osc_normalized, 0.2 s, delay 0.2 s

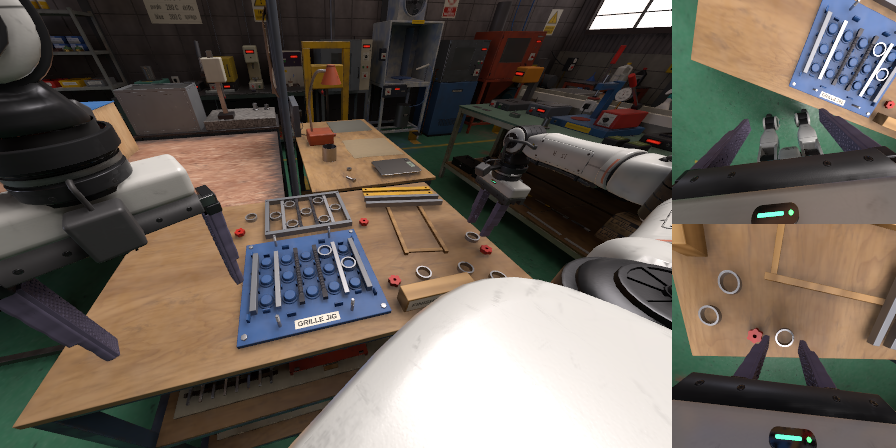R 218 -736 906, 0 0 -100, 80 -60 0, 54. L 372 -22 1093, 0 0 -100, 0 -100 0, 128. Base. Head -43 39. Camera 132 -59 1341, 57 -53 -63, -68 -73 0

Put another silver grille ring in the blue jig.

[0.003, -0.005, -0.108, 0.000, 0.000, 0.000, 0.16, 0.000, 0.000, 0.000, 0.000, 0.000, 0.000, -1.00, 0.000, 0.000, 0.000, 0.000, 0.000]
